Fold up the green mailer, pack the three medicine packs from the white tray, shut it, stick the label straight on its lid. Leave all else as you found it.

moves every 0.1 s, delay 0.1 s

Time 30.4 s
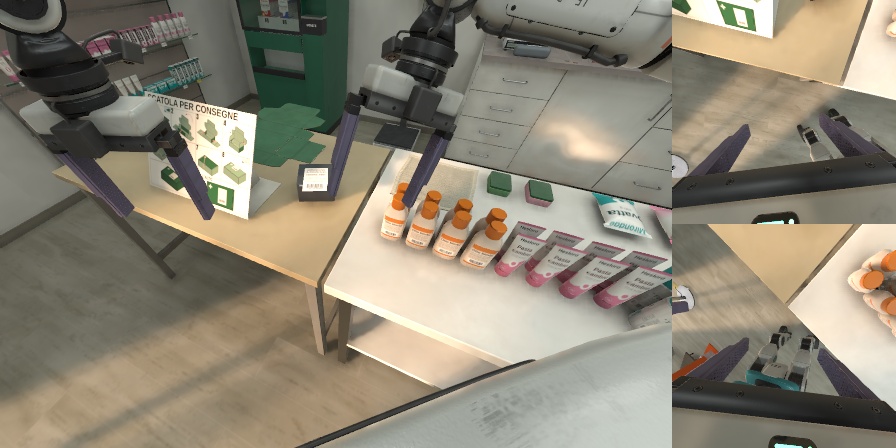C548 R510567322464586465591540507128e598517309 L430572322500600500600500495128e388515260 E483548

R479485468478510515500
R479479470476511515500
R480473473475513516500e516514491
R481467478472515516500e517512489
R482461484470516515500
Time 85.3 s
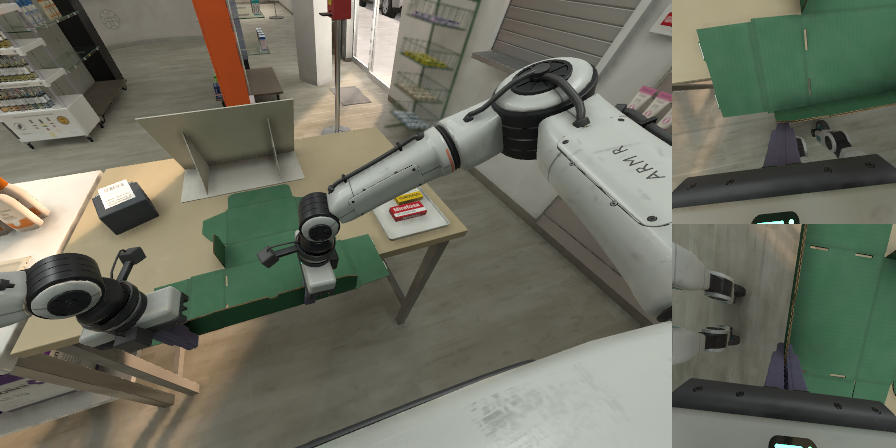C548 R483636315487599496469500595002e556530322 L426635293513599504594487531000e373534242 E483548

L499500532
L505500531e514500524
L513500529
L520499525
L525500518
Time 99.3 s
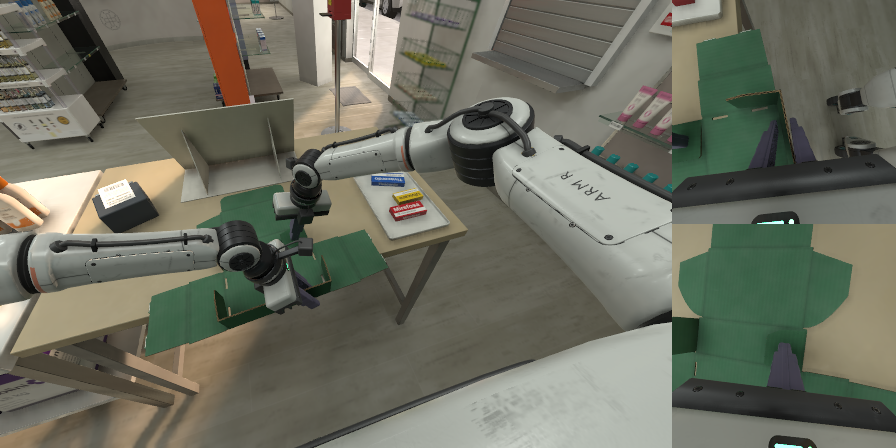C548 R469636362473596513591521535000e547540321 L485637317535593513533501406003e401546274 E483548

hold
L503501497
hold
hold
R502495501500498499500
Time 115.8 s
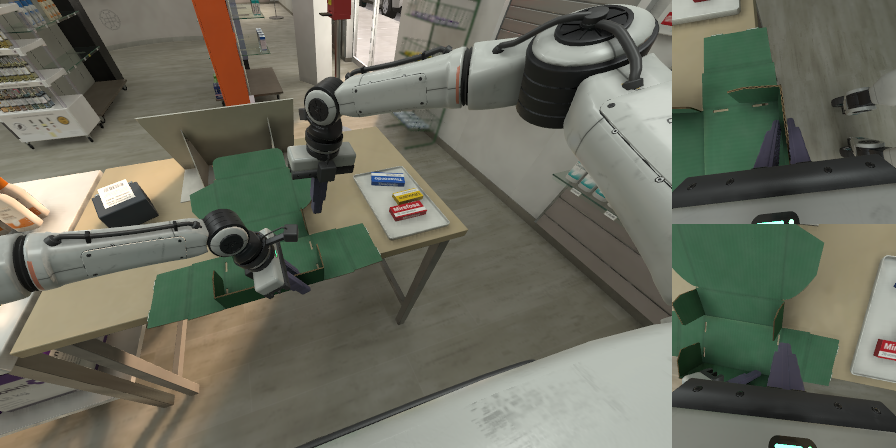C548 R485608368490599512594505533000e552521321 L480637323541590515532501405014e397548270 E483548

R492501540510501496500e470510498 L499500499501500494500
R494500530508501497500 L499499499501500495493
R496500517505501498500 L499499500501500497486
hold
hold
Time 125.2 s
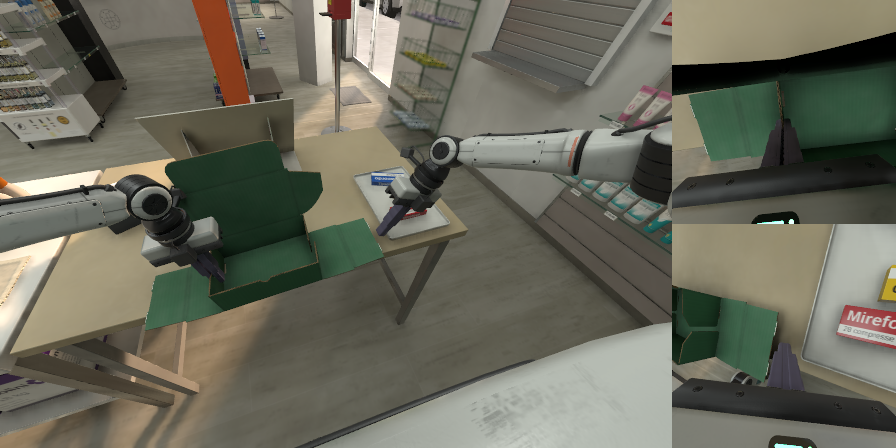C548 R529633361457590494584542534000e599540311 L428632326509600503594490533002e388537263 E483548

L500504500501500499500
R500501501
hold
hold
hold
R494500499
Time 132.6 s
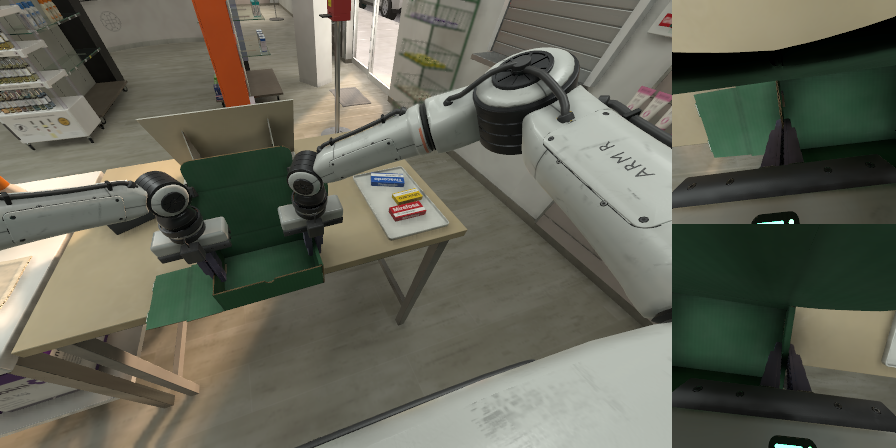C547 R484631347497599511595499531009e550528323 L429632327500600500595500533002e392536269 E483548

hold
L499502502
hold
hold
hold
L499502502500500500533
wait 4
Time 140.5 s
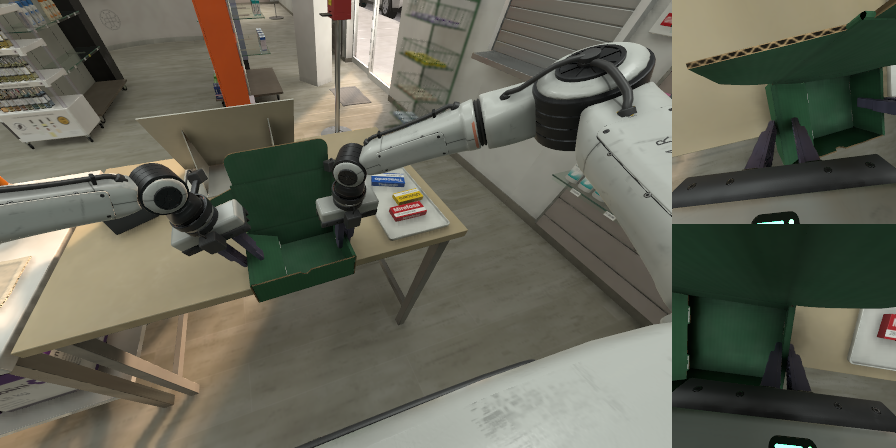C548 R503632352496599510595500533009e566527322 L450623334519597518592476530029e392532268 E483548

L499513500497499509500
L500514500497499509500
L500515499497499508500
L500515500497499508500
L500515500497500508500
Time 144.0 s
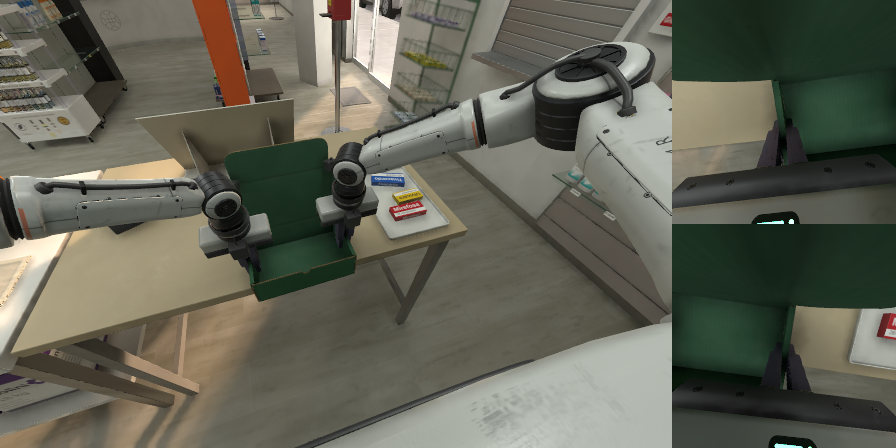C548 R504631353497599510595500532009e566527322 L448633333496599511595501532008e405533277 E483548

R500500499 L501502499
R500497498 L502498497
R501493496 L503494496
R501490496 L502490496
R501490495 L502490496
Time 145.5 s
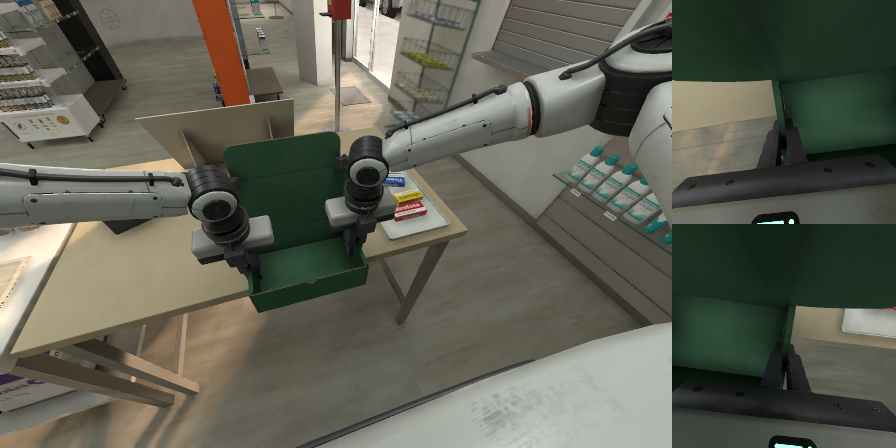C548 R510622340497600509596500528009e577521318 L453623323496599510596501528008e402525274 E483548

B501500500
B508500500
B521500500
B535500500
B547500500
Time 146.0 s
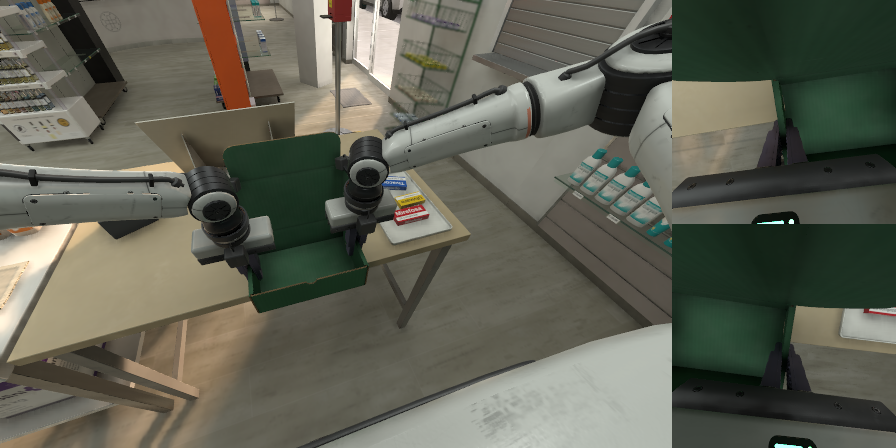C548 R509621340497599510596500528009e577521319 L453623323496599511596500528008e401525274 E483548

B555500500
B557500500
B555500500
B549500500
B540500500
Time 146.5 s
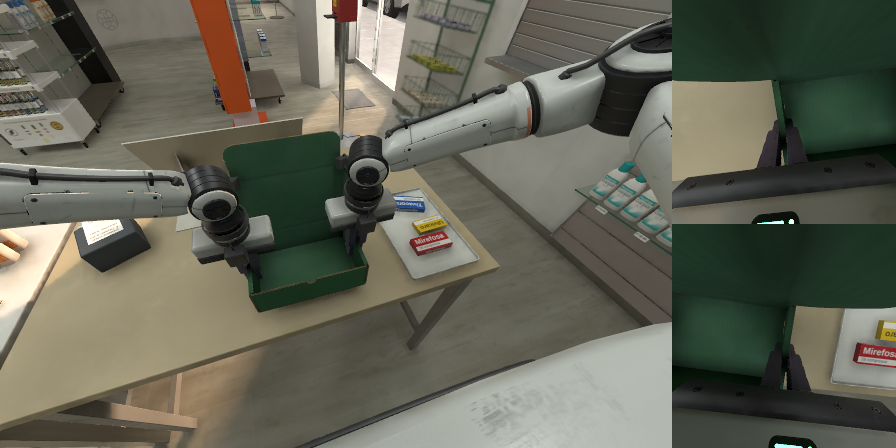C548 R510622339497600509596500528009e577521318 L453623323497599510596500528008e402525273 E483548

B527500500
B512500500
hold
hold
hold
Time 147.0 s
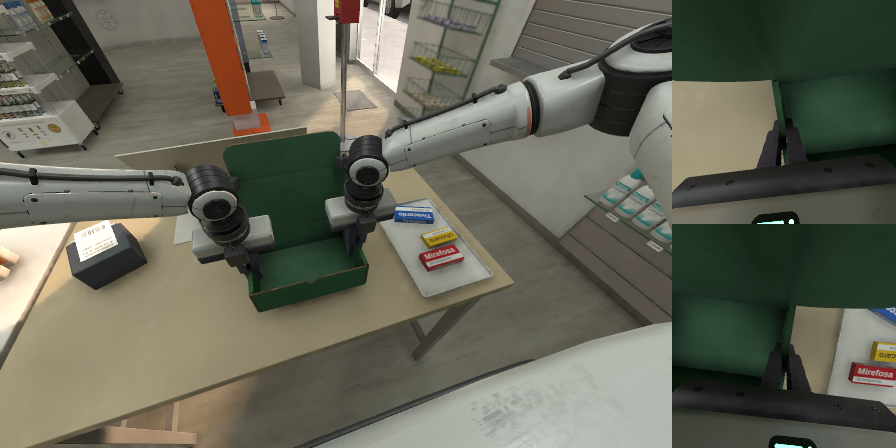C548 R509622340497599510596500528009e577521319 L453623323496599510596500528008e401525274 E483548

hold
hold
hold
R500511499500499500500 L501511498
R500522498 L502521497500499499500
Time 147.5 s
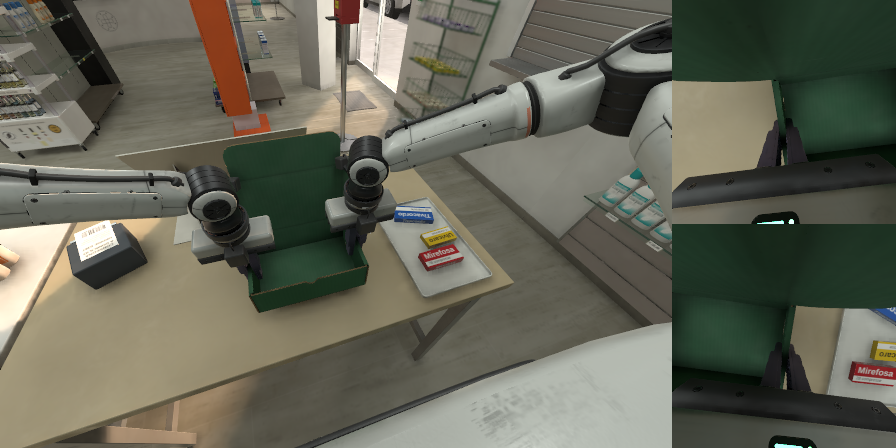C548 R510623340497600509596500529009e577522319 L453625323497599510596500529008e402526274 E483548

R500518499501499500500 L501518498
R500508500 L501508500
R500506500 L501505500
R499508500 L500507500
R499509500 L500508500
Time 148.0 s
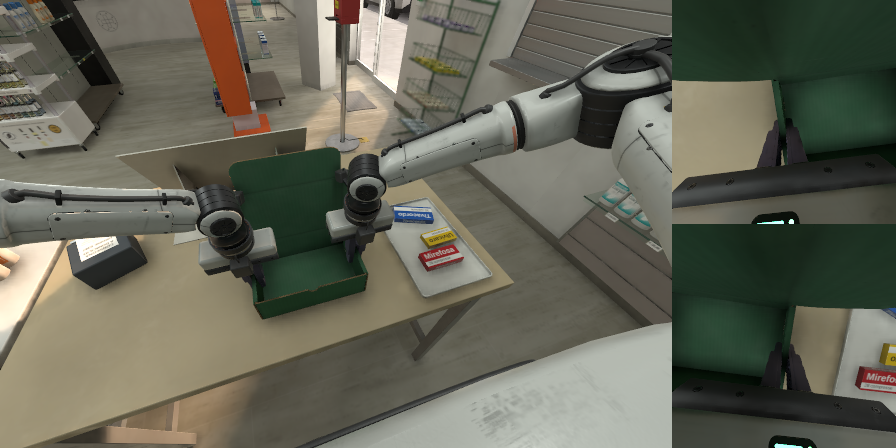C548 R510630339497599510596500529009e575526320 L453631322497599510596500529008e402530275 E483548

R500508500 L501508500
R500504500 L501505500
hold
hold
R500502500 L501502501
R500502501499500501521 L501502502499500500521
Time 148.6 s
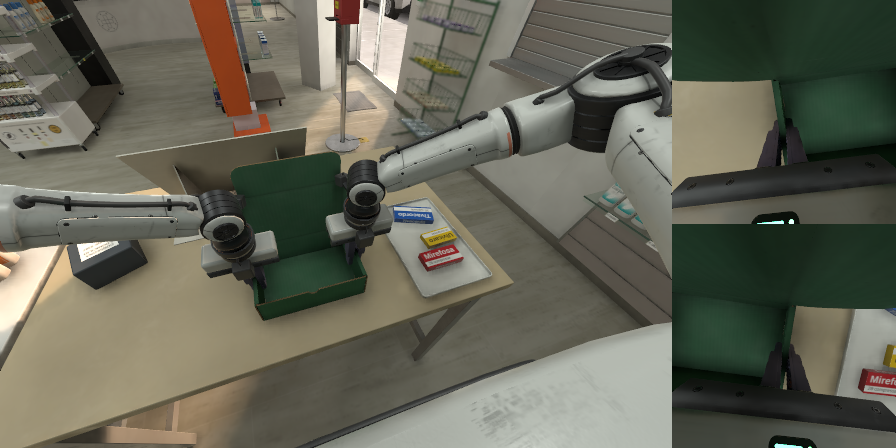C548 R510632340497599510596499529009e575527320 L454633322497599511596500529008e403531275 E483548

hold
R500502500500500500500
hold
hold
hold
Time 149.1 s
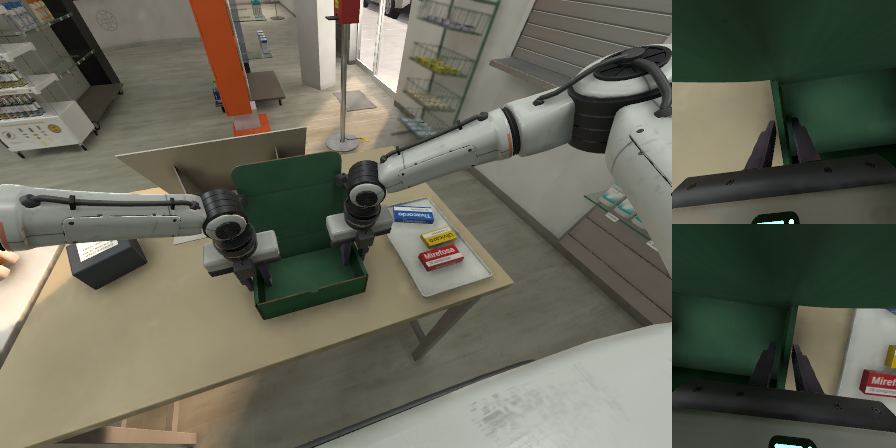C548 R510632339497599510596500529030e575527320 L454633323497599510596500529029e403531275 E483548

R501496500499500500507 L499497500500500500504
R501475501498500499500e504485497 L499484500499500499500
R503454502497500499514e509476494 L499470500498500499504
R516454504496500499500e519479491 L499464499497500499500
R531467508495500499521e527488489 L499464499497500499500
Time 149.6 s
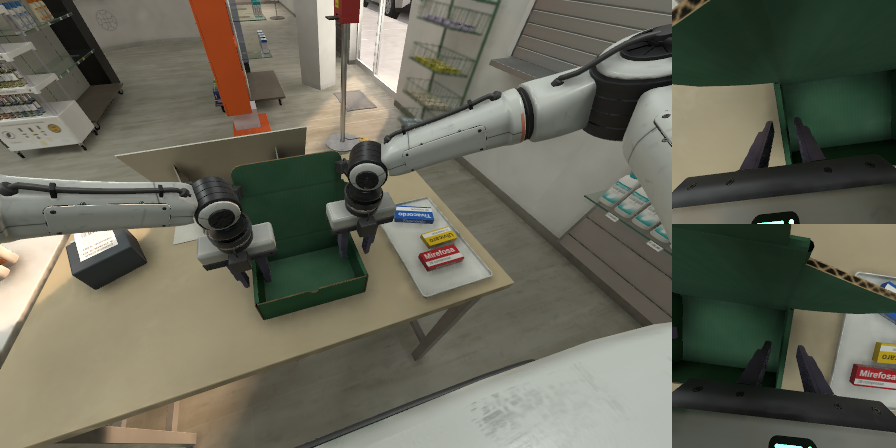C548 R513617341498600506596500529051e581519318 L454623323498600508596500529037e401526274 E483548

R546482514495499499500e535497486 L492470497
R555494519496495498500e536504485 L484478494
R551505529497482498500e525510490 L476486490
R541512541499468499500 L469492489501500501496
R535516546500460499500e502523503 L466496488e477493477
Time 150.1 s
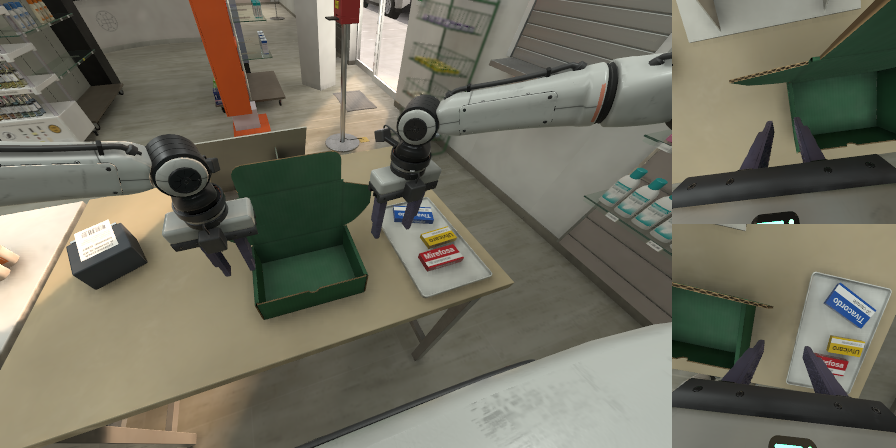C548 R538614355499600500585501553072e595522312 L443611319498600507596500529037e392520265 E483548

R532518547501457499500 L467496488501500500494e478494476
R530519547501457499500 L469495487501500500500
R528517547501458500500 L469495488501500501493
R525515541501463500500 L472496490
R520513533502470499500 L478497492500500501500
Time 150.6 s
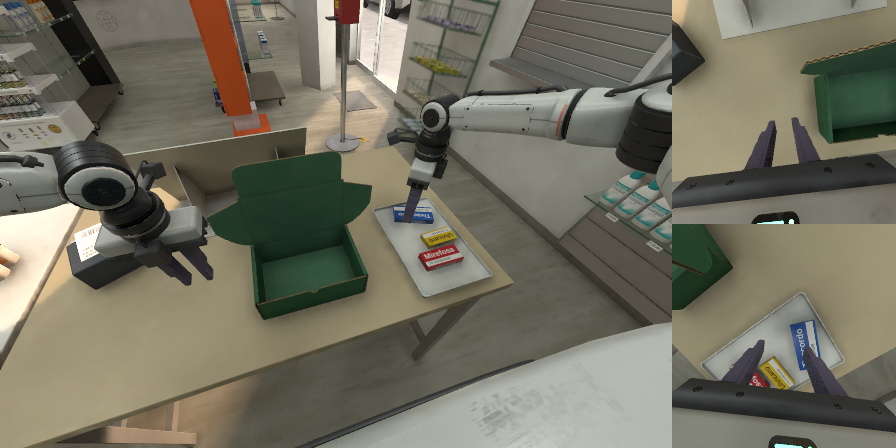C548 R554623377499600498529502596072e589534316 L427609312498599510596499529029e381518252 E483548

R512509521502481499500 L487498494
R504504509501492500500
L499500500
hold
hold
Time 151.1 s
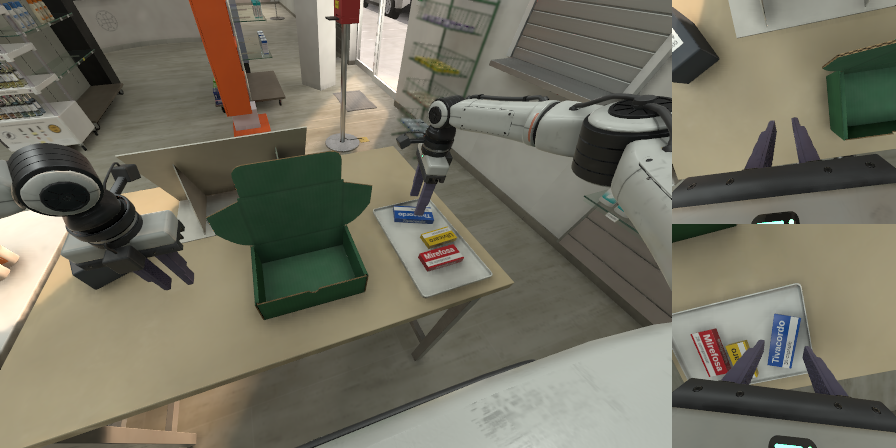C548 R558626384499600499506501600072e585538318 L423608311497599510596500529029e379518249 E483548

hold
hold
L500499500
hold
L500500500501500500500
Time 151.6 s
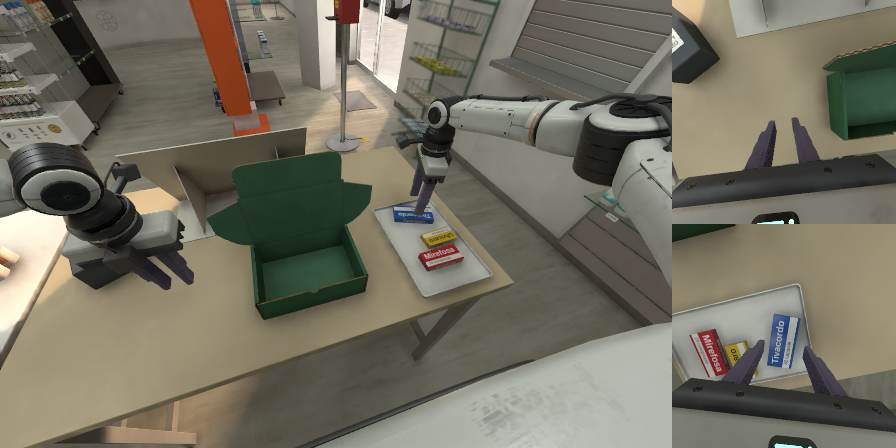C548 R558626385500600500506500600072e585537318 L423608311497599510596500529029e379518249 E483548

hold
hold
R499514499500500500503
R498528498
R498529498 L500500500
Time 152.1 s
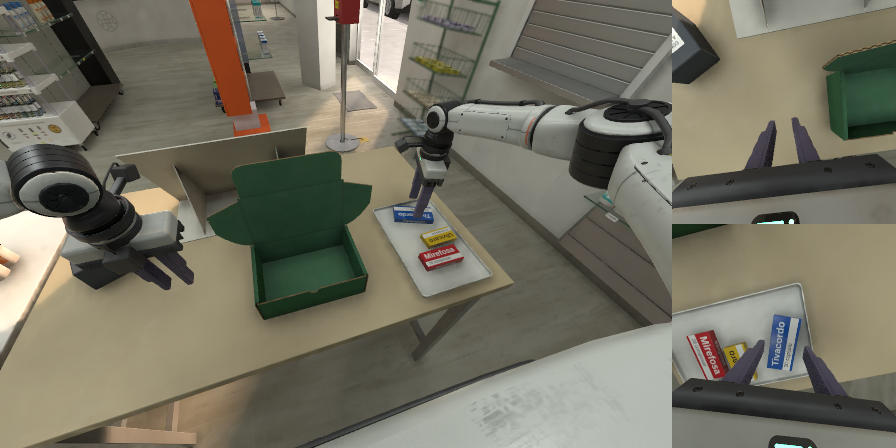C548 R558632384500600499506501600072e584541318 L423608311497599510596500529029e379518249 E483548

R498521499501501500469e495508502
R499511500
R500503501
hold
hold
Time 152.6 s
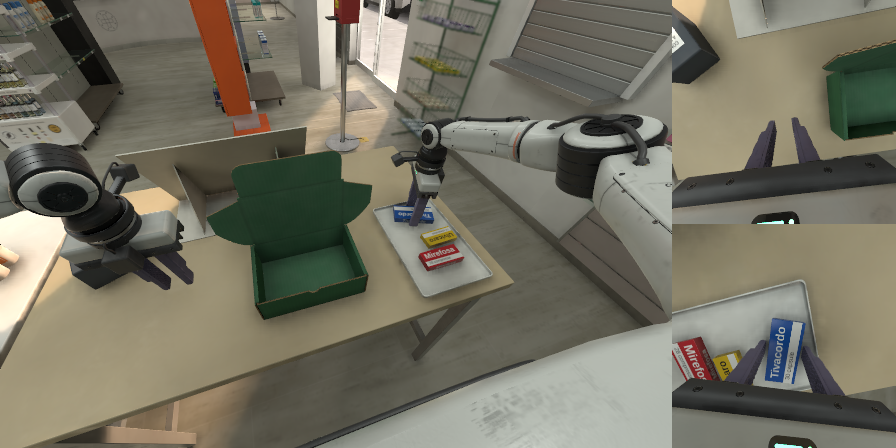C548 R557637384500600500507500600053e582543318 L423608310497599510596500529029e378518248 E483548

hold
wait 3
R500486500
R499471498500502500500
R490464485500514500500
R480466469499527500500e522472491
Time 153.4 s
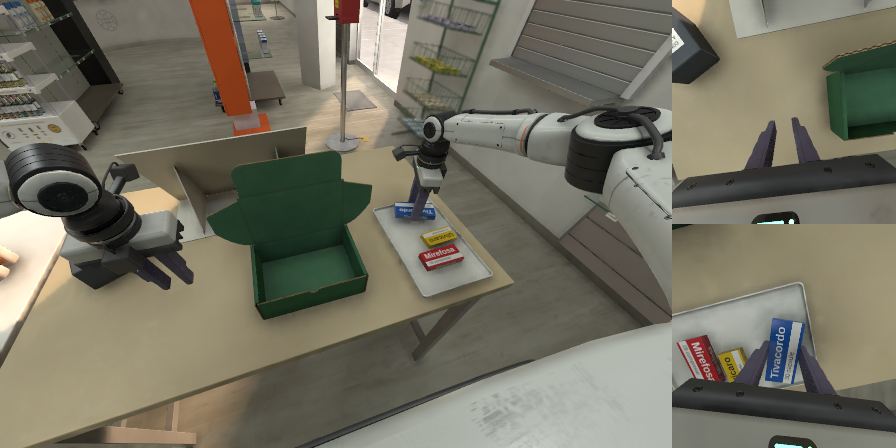C548 R555627381500600501516499599052e587536317 L423608310497599510596500529029e378518248 E483548

R475473460499536500500e520473490
R472480455499541500500 L500500500
R470483452498543500500
R469482452498544501500
R466483453499541501500e500485498
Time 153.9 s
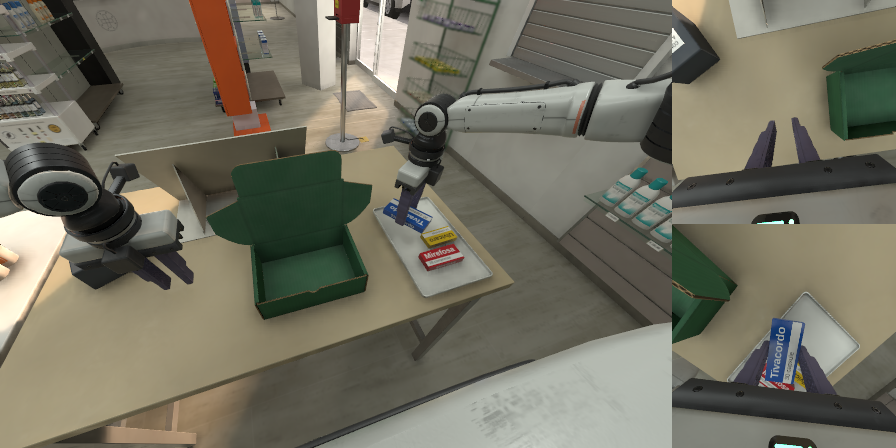C548 R542616360500600501575499567052e596525312 L423608310497599510596500529029e379518248 E483548

R456487459499532500500e484484506
R446493466499522500500e470489513
R438498474e457494517
R434501479499503501500e449497517
R433501481
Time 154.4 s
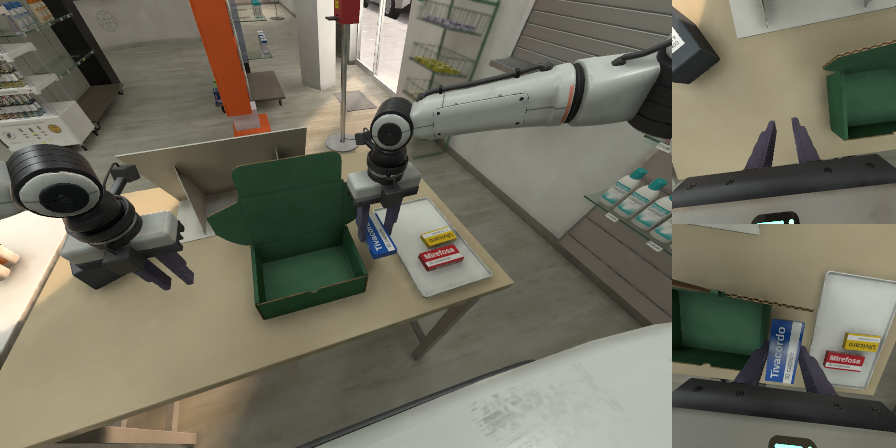C548 R510611340501600500596499529052e578520318 L423608310497599510596500529029e379518249 E483548

R433501481
R433502481e442503505
R438501483e444502500
R450501486
R466501490
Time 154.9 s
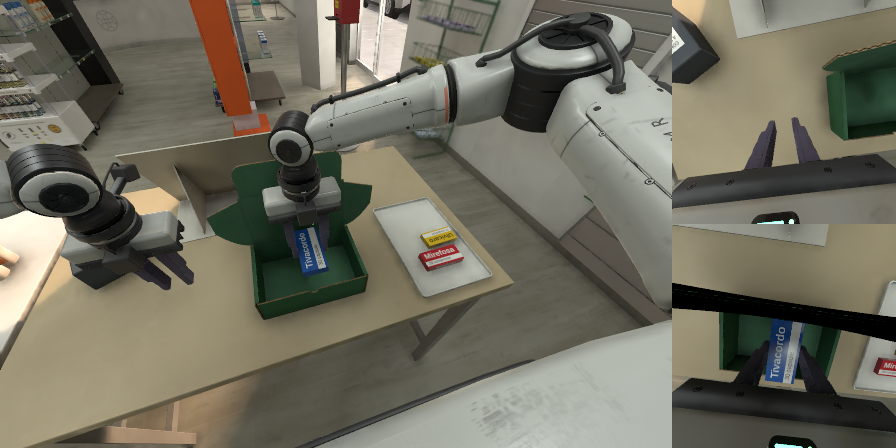C548 R479612330501600500596499529052e547522320 L423608310497599510596500529029e379518249 E483548

R484500496
hold
hold
R500500500
R500504500
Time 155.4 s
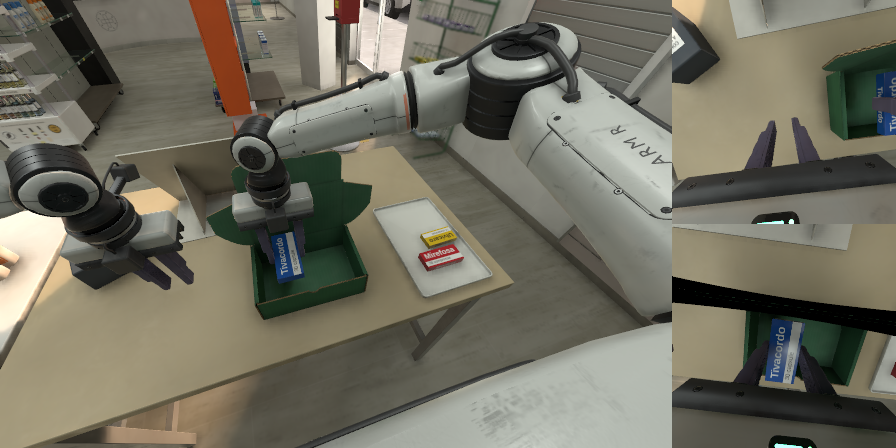C548 R472612329500600500596500529052e544523320 L423608310497599510596500529029e378518249 E483548

R500514501
R500525503
R499536504
R499541504e491521500
R499539502
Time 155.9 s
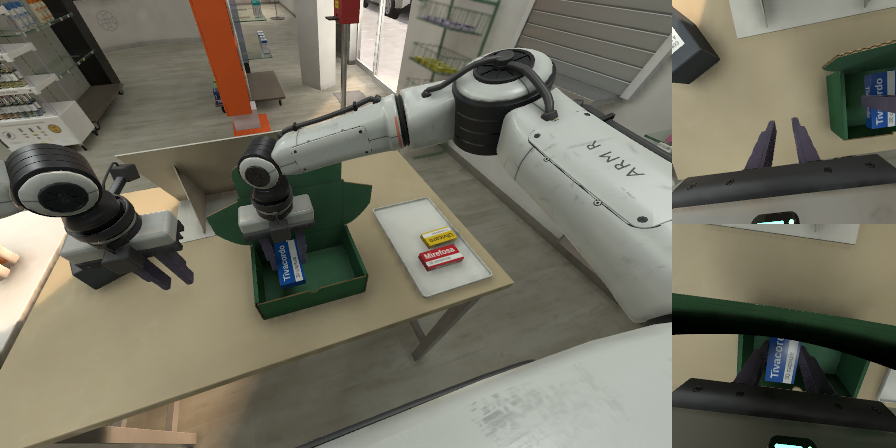C548 R472628330500600500596500529052e541532320 L423608310497599510596500529029e379518248 E483548

R499531502
R500521501
R500511501500500500511
hold
hold
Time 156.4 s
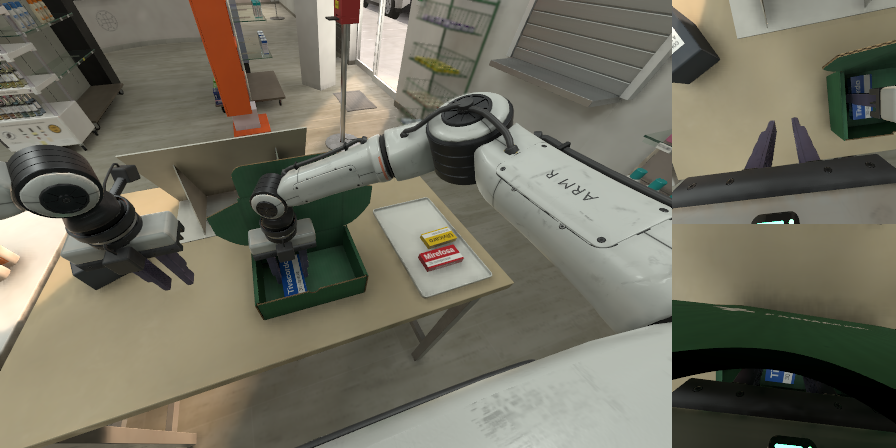C548 R472638331500600500596500529054e538538320 L423608310497599510596500529029e379518249 E483548

hold
R500500500
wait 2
R500487500
R500472500
R500457500e508473501
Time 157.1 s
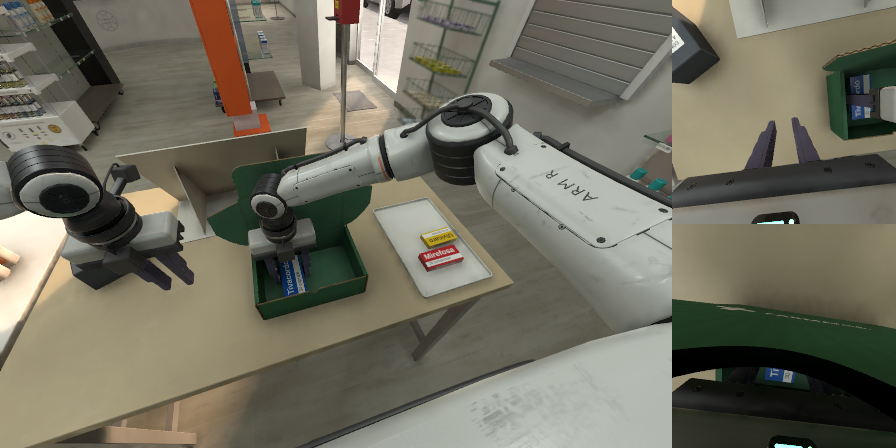C548 R472634330500600500596500529063e540535320 L423608310497599510596500529029e379518249 E483548

R503450501e510468500
R514456503
R529469507
R546484512
R559495516500500500497e555491500
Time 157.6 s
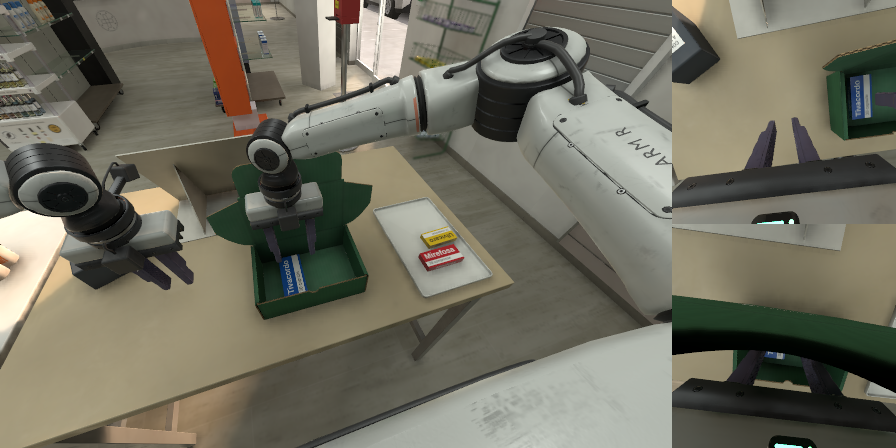C548 R484612334500600500596500529063e555522321 L423608310497599510596500529029e379518248 E483548

R564499517e557493496
R563499517e555497492
R563499517e552502489
R563500516499499499496e548502486
R560500516500496499500
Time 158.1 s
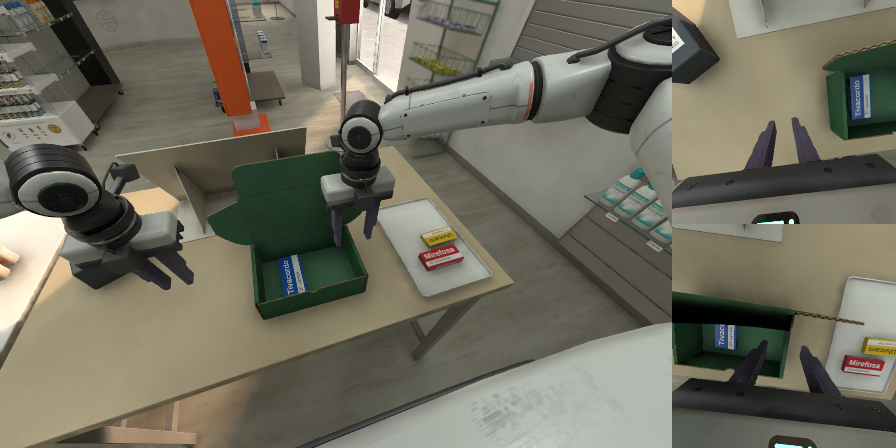C548 R516611342499600500596501529058e586521316 L423608310497599510596500529029e379518248 E483548

R555499516500490499500
R543499515500475499500
R532500514500461499500e516503491
R526501514500454499500e510502494
R526501514500452499500e512505493
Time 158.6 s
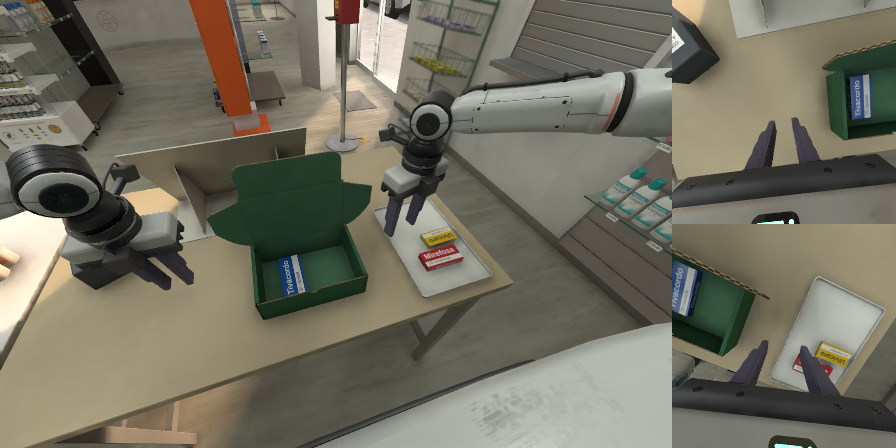C548 R542611352499600500567501575058e600523309 L423608310497599510596500529029e379518248 E483548

R531508514500453499500e512508493
R536515515501455500500e513509492
R542522516501456500500
R546526516500459500500
R540524514500467500500
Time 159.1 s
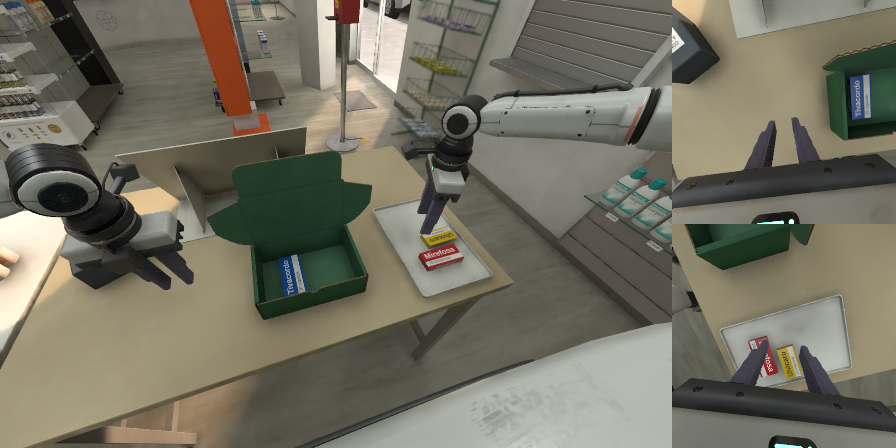C548 R563620360500600499488501599058e607530305 L423608310497599510596500529029e378518249 E483548

R529518511501475500500
R516510506501486499500
hold
hold
hold
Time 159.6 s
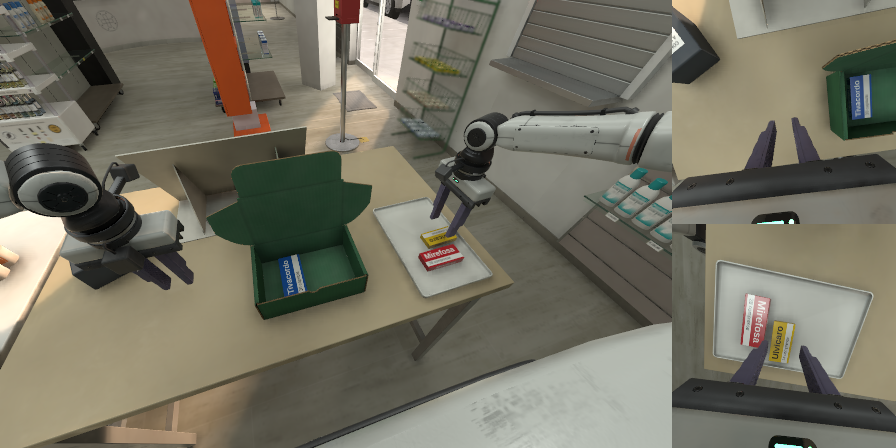C548 R571626363500600500465500594058e609532304 L423608310497599510596500529029e379518248 E483548

hold
hold
R500514500
R500526500e494506505
R501519500500501500500
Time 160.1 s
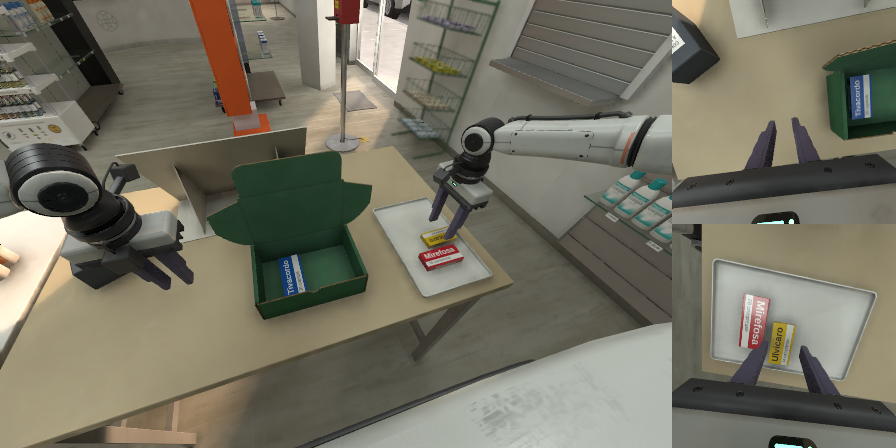C548 R571631363500600500465501594058e607534305 L423608310497599510596500529029e379518249 E483548

R500505500
hold
hold
R500501500
R500503500
R500504500
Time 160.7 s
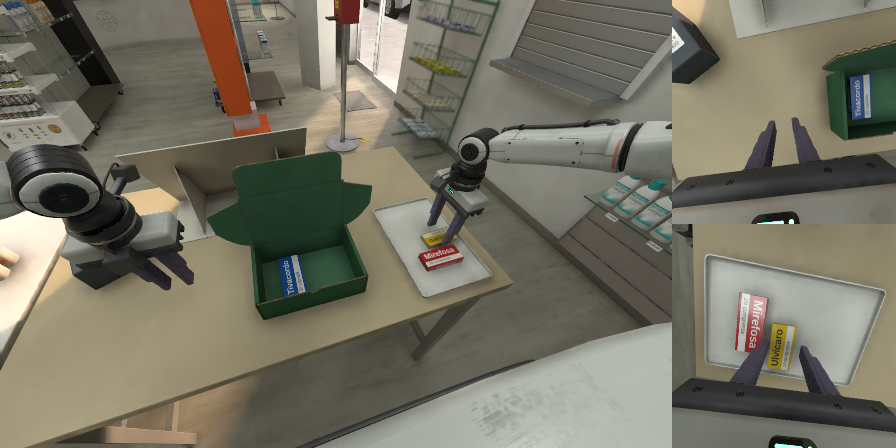C548 R571633363500600500466500594058e607535305 L423608310497599510596500529029e379518249 E483548

R500505500
R500506500
R500506500
R500505500
R500505500
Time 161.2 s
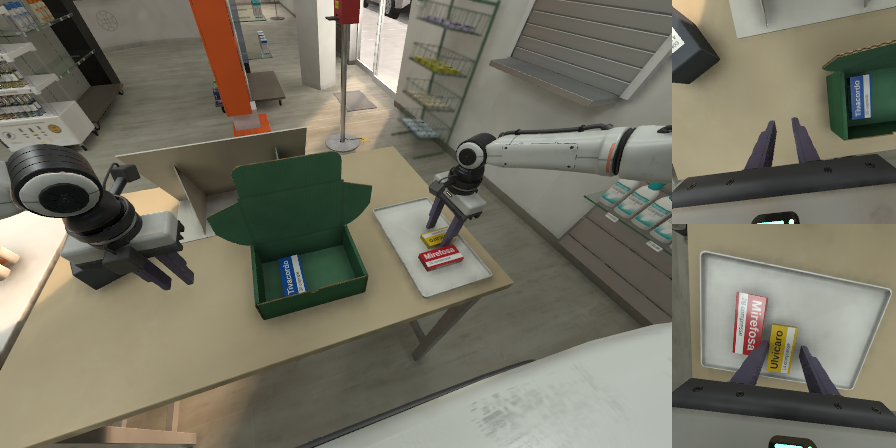C548 R571636363500600500466500594058e606536306 L423608310497599510596500529029e379518249 E483548

R500505500
hold
hold
hold
R501500498500500500473
R501500497
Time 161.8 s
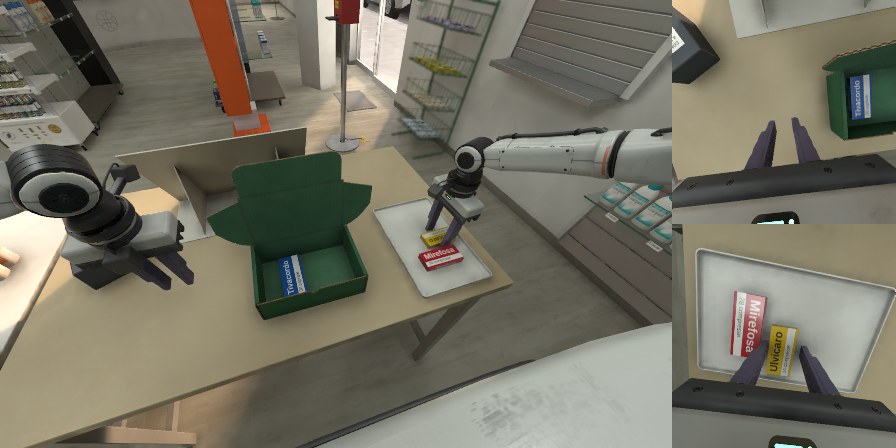C548 R571638362500600500466500594058e606536306 L423608310497599510596500529029e379518249 E483548

R501500497
hold
hold
hold
hold
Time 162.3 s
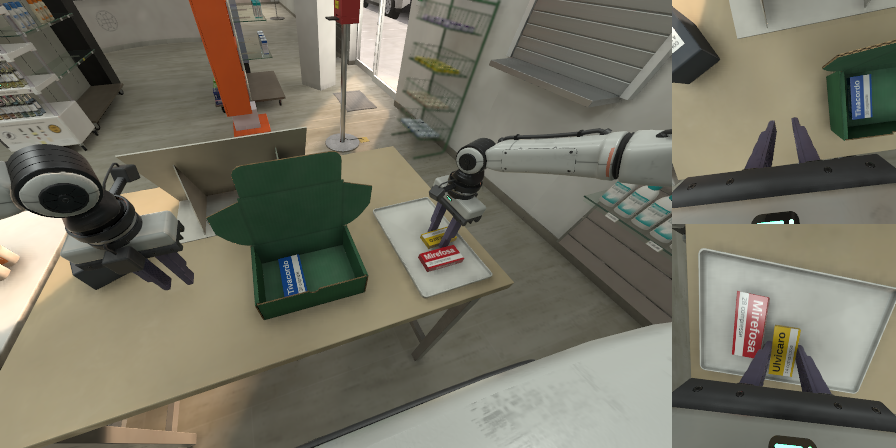C548 R571638361500600500466500594043e607536305 L423608310497599510596500529029e379518249 E483548

hold
R500486500
R497470499500502500500
R484461495500513500500
R469459490500525500500e498481500
R455461486499536500500e490480506 Le501499501
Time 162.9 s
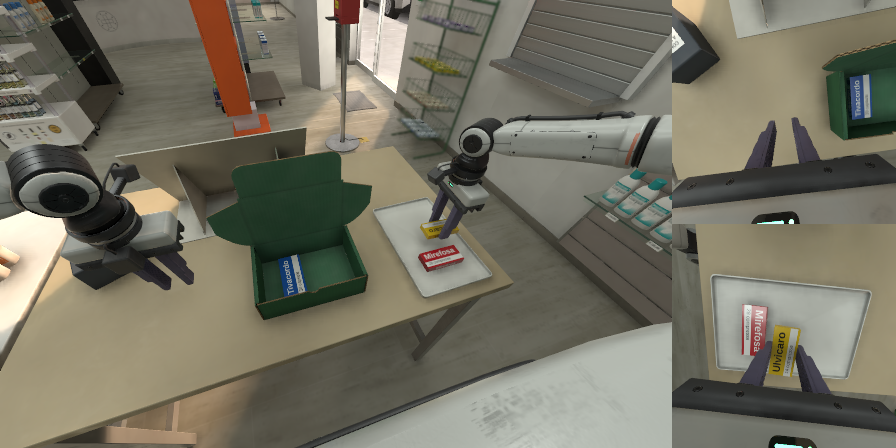C548 R564622359500600501485499599043e609530304 L423608310497599510596500529029e378518249 E483548

R449467482499543500500e485483510
R454478483499548500500e482487512
R463488485499550501500e484491510
R468494486500551501500e485493509
R470498487500550500500e485495509
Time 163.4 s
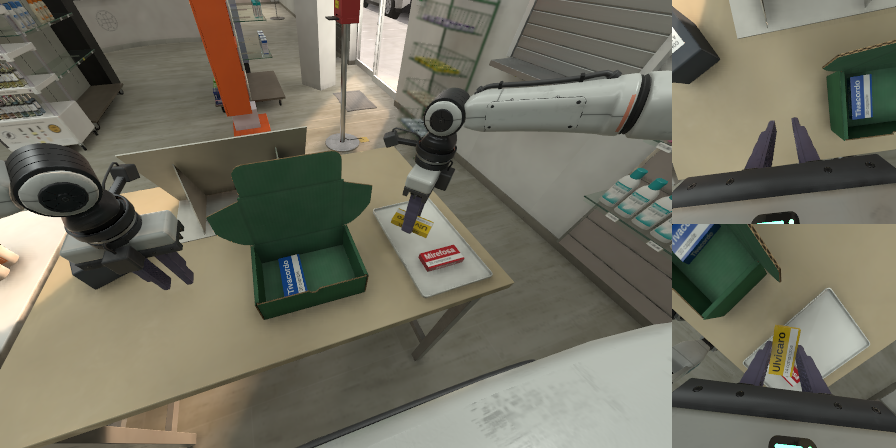C548 R541611351500600500569499573043e600523309 L423608310497599510596500529029e379518249 E483548

R466500487500544501500e480494511
R459501485499535501500
R448502483500519500500
R438502482500506500500
R433502482e448498516
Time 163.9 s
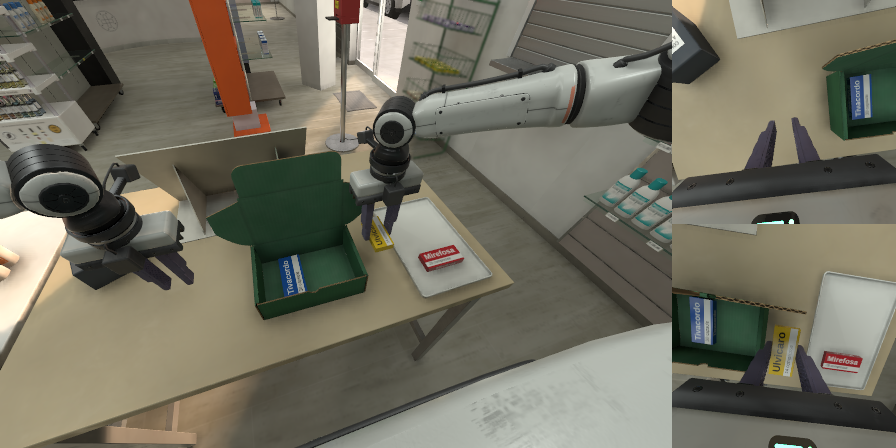C548 R512612341501600500596499529043e582521317 L423608310497599510596500529029e379518249 E483548

R434502482e445498512
R446502485500500501500
R460501489
R479500495
R494500499
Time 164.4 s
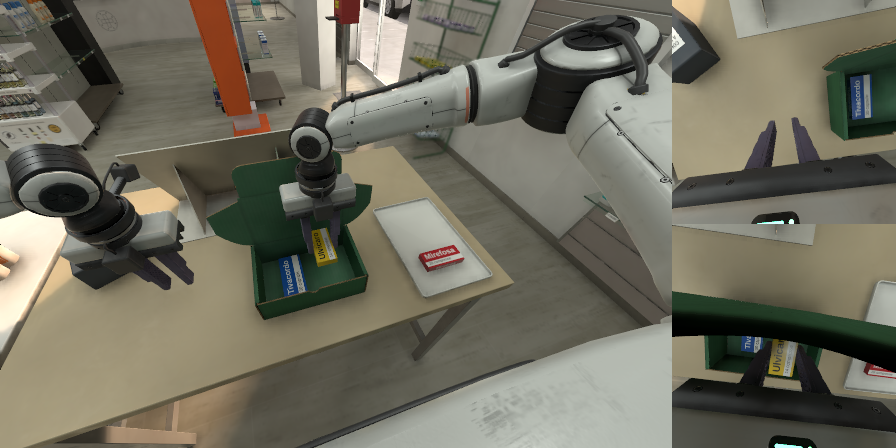C548 R490612335500600500596500529043e560522321 L423608310497599510596500529029e379518249 E483548

hold
hold
R501510501
R500523501
R500534501e494515502
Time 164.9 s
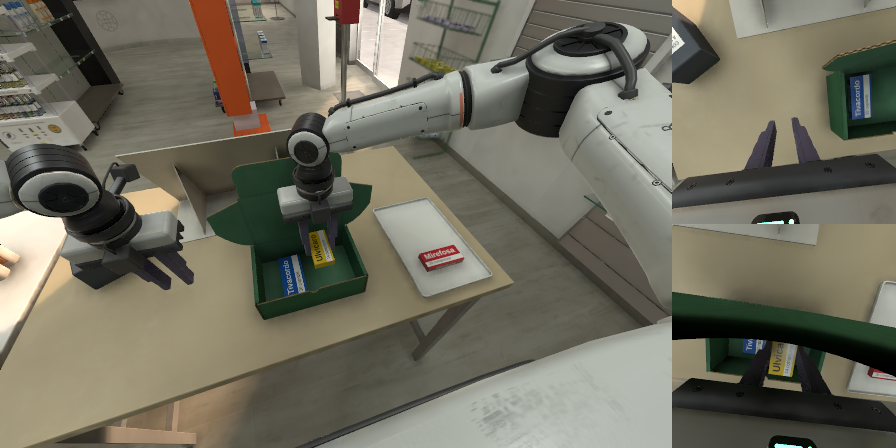C548 R489619335500600500596500529043e559525321 L423608310497599510596500529029e379518249 E483548

R500541502e492519502
R500540502e492523502
R500534501e494519501
R500524501
R500514501501500500511
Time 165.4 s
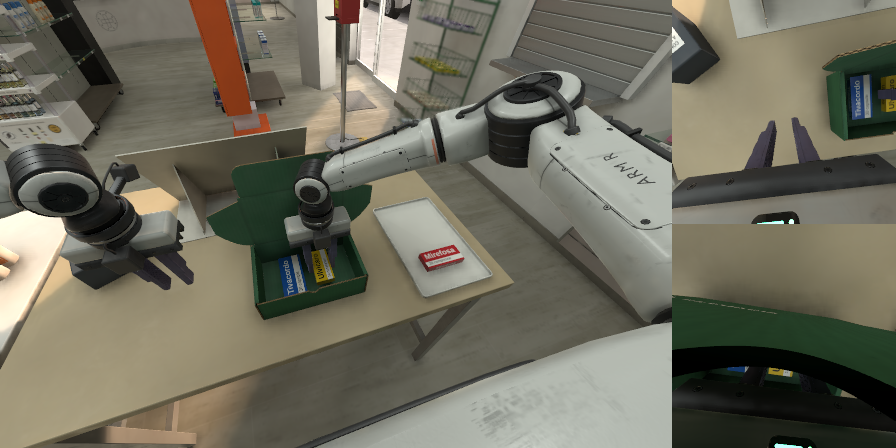C548 R490636336500600500596500529043e555534322 L423608310497599510596500529029e379518248 E483548

R500506500
hold
hold
hold
hold
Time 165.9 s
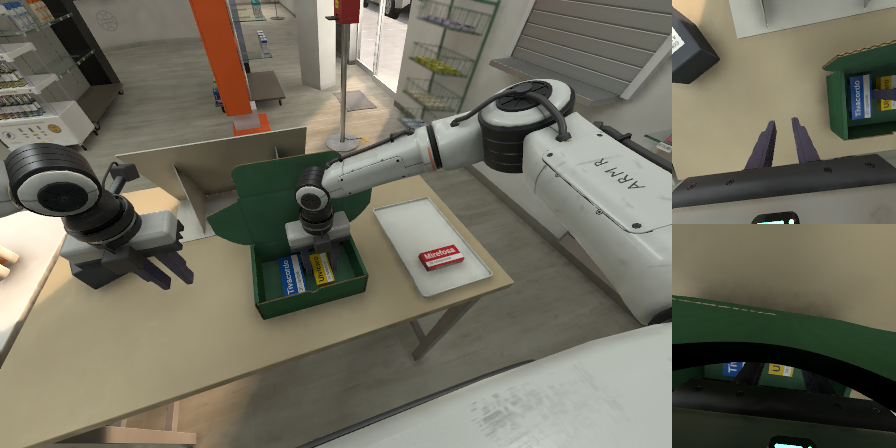C548 R490638336500600500596500529054e555535322 L423608310497599510596500529029e379518249 E483548

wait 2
R500486500
R500470500
R499455500
R503448500499500500503e512469497
R517456503
